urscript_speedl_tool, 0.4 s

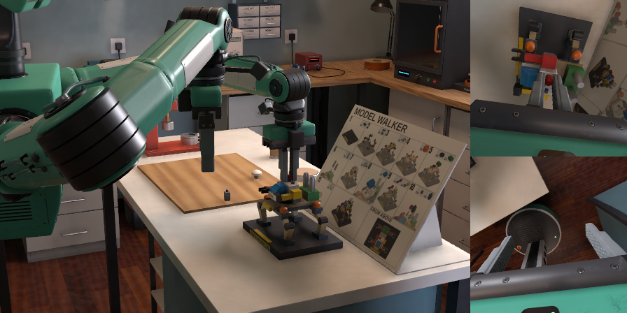R -51 315 1084, 0 100 0, 7 0 -100, 110. L 118 475 1451, 1 100 0, 92 -1 39, 12. Base. Camera 1425, 0 28 96, 100 1 0

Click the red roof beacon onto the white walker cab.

speedl(in_tool([0.000, 0.000, 0.000, 0.00, 0.00, 0.00]), a=5) # right
rq_move(0) # right
speedl(in_tool([0.003, -0.002, -0.008, 0.02, 0.01, 0.00]), a=5) # left
rq_move(201) # left
set_base([0.000, 0.000, 0.000])
